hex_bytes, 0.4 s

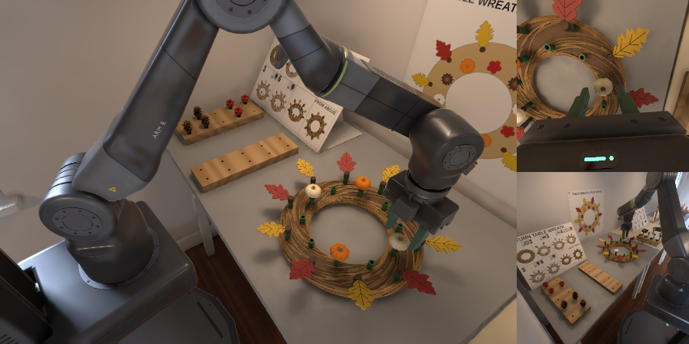R 270 515 373, -1 100 0, 52 0 -86, 48. Base. Camera 618, -2 67 74, 100 3 0

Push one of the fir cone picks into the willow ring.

6F348F6AA800800800963800800800
